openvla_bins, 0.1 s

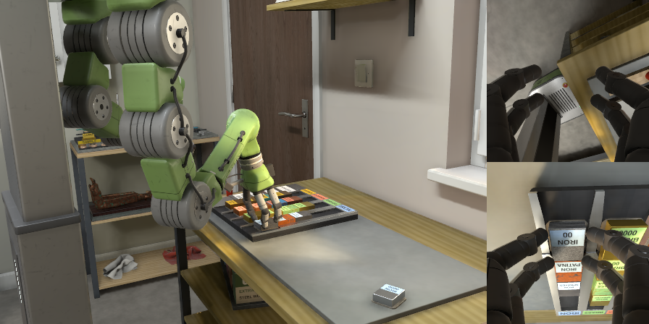R 57 145 1313, 24 91 33, -43 -20 88, 41, tips 19 -29 146, 18 28 147, -18 24 146, -18 -24 145. L -220 3 1643, 4 97 23, 100 -3 -6, 58, tips 18 38 147, 18 -37 147, -18 -37 147, -18 36 147. Base. Camera 498, -4 -97 -23

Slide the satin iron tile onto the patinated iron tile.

128 123 126 128 130 128 115 128 128 128 128 128 128 128 130 128 128 126 128 128 128 128 128 128 128 118 128 128 128 128 128 128 128 128 128 128 128 128 128 128 128
